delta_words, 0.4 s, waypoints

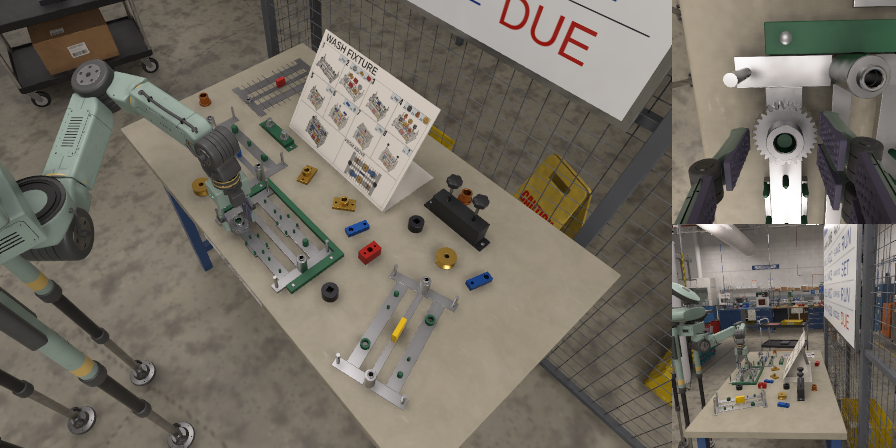R -247 916 675, -1 100 0, 78 0 62, 52. Base. Camera 958, 0 81 58, 100 0 0

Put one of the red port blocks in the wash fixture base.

R right 60 up 30 near 10 ccw 12 tipright 1 B500500500
